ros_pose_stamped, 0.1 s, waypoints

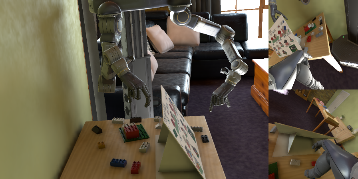R 459 -249 235, 0 0 -100, 88 48 0, 77, tips 15 1 124, 24 92 125, 6 93 125, -10 41 66, -21 39 60. L 379 251 64, 0 0 -100, 2 100 0, 71, tips 15 12 123, 15 -103 124, 6 -44 74, -10 -40 66, -21 -39 59. Base. Camera 1756 -813 777, -87 37 -32, 41 91 -8
right_pose: {position: {x: 0.4593, y: -0.2486, z: 0.2349}, orientation: {x: 0.512, y: 0.859, z: 0.000, w: 0.000}}
right_gripper: {position: 0.0766}
right_thumb: {thumb_x: 0.0152, thumb_y: 0.0007, thumb_z: 0.1240}
right_index: {index_x: 0.0239, index_y: 0.0921, index_z: 0.1254}
right_middle: {middle_x: 0.0061, middle_y: 0.0925, middle_z: 0.1255}
right_ring: {ring_x: -0.0097, ring_y: 0.0405, ring_z: 0.0657}
right_little: {little_x: -0.0212, little_y: 0.0388, little_z: 0.0596}
left_pose: {position: {x: 0.3794, y: 0.2513, z: 0.0641}, orientation: {x: -0.009, y: -1.000, z: 0.002, w: 0.001}}
left_gripper: {position: 0.0709}
left_thumb: {thumb_x: 0.0151, thumb_y: 0.0123, thumb_z: 0.1229}
left_index: {index_x: 0.0152, index_y: -0.1035, index_z: 0.1244}
left_middle: {middle_x: 0.0060, middle_y: -0.0438, middle_z: 0.0745}
left_ring: {ring_x: -0.0100, ring_y: -0.0400, ring_z: 0.0659}
left_little: {little_x: -0.0211, little_y: -0.0394, little_z: 0.0592}
base: {forward: 0.0000, left: 0.0000, turn_left: 0.000}

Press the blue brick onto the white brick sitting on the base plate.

right_pose: {position: {x: 0.4808, y: -0.2896, z: 0.1960}, orientation: {x: 0.470, y: 0.883, z: -0.002, w: -0.001}}
right_thumb: {thumb_x: 0.0153, thumb_y: 0.0003, thumb_z: 0.1240}
right_index: {index_x: 0.0239, index_y: 0.0919, index_z: 0.1254}
right_middle: {middle_x: 0.0060, middle_y: 0.0927, middle_z: 0.1255}
right_ring: {ring_x: -0.0098, ring_y: 0.0406, ring_z: 0.0649}
right_little: {little_x: -0.0210, little_y: 0.0388, little_z: 0.0592}
left_pose: {position: {x: 0.3799, y: 0.2515, z: 0.0648}, orientation: {x: -0.005, y: -1.000, z: 0.002, w: -0.002}}
left_gripper: {position: 0.0698}
left_thumb: {thumb_x: 0.0151, thumb_y: 0.0126, thumb_z: 0.1233}
left_index: {index_x: 0.0151, index_y: -0.1059, index_z: 0.1235}
left_middle: {middle_x: 0.0061, middle_y: -0.0439, middle_z: 0.0751}
left_ring: {ring_x: -0.0101, ring_y: -0.0400, ring_z: 0.0660}
left_little: {little_x: -0.0207, little_y: -0.0388, little_z: 0.0585}
base: {forward: -0.0001, left: 0.0002, turn_left: 0.000}
